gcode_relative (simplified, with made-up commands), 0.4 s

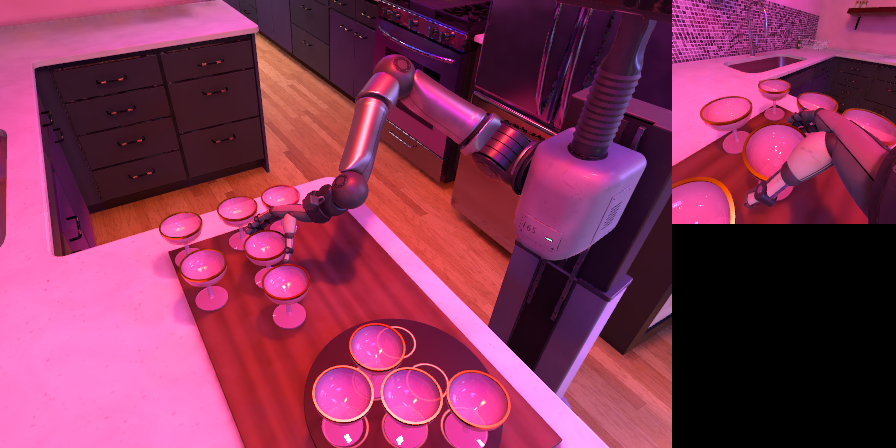R 576 -309 1020, 70 10 -71, 14 -99 0, 81, tips 13 -19 99, 17 97 99, 4 98 100, -11 98 97. Base. Camera 869 309 1623, -47 -62 -63, -80 60 0

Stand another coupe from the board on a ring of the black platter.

G91 G1 X3.1 Y0.3 Z-5.0
M100 (thumb) 0.4 8.3 5.4
M100 (index) 0.0 -5.8 4.3
M100 (middle) 0.0 -6.0 4.6
M100 (ring) 0.0 -6.8 4.6
